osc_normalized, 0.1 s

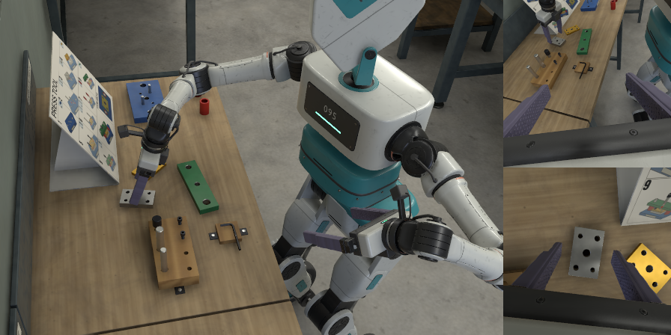R 578 -249 51, 25 -18 -95, -57 -82 0, 84. L 361 278 280, 9 -82 -57, -100 -5 -7, 128. Base. Camera 1033 856 1220, -45 -59 -68, -83 56 6

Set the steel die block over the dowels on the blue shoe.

[0.000, -0.001, -0.018, 0.000, 0.000, 0.000, -0.31, 0.000, 0.000, 0.000, 0.000, 0.000, 0.000, -1.00, 0.000, 0.000, 0.000]
